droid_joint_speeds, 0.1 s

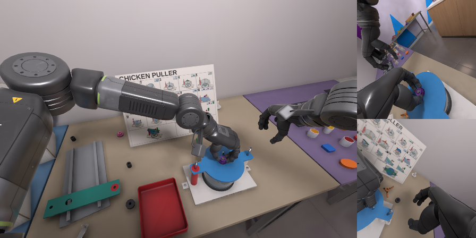R joints 129 66 -123 125 -109 58 -125, 442 -253 194, 5 1 -100, 98 17 5, 42, tips 15 18 124, 24 75 125, 6 75 126, -10 40 66, -21 39 59. L joints 106 15 -110 102 103 -30 -7, 384 -115 125, 5 -8 -100, -5 100 -8, 14, tips 15 -31 124, 24 -61 125, 6 -60 125, -10 -43 56, -22 -42 51. Torso joints 327. Base. Camera 86 5 547, 75 6 -66, 8 -100 0

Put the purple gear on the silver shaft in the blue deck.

[0.00, 0.00, 0.00, 0.00, 0.00, 0.00, 0.00, 0.56, 0.000, 0.000, 0.000, 0.000, 0.000, 0.000, 0.000, 0.000, 0.000, 0.000, 0.000, 0.000, 0.000, 0.000, 0.000, 0.00, 0.00, 0.00, 0.00, 0.00, 0.00, 0.00, 0.82, -0.003, 0.014, 0.003, 0.001, -0.013, 0.001, 0.000, -0.012, 0.001, 0.000, 0.000, 0.000, 0.000, 0.000, 0.000, 0.000, 0.000, 0.000, 0.00]
